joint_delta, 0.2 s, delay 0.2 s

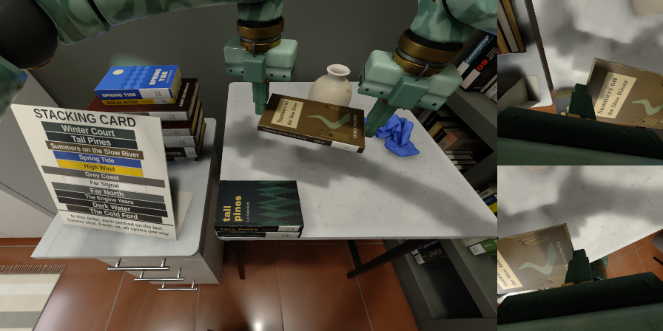R joints 116 39 -82 101 142 -122 116, 540 -166 935, 2 6 -100, -17 -98 -6, 0. L joints 123 16 -93 80 141 -110 91, 575 38 935, 0 -6 -100, -16 -99 5, 0. Torso joints 163. Base. Head 9 52. Camera 226 11 1187, 61 9 -78, 15 -99 0

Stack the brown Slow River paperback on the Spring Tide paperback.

R539318493281514488467500 L514552512397555423403500 B500500500
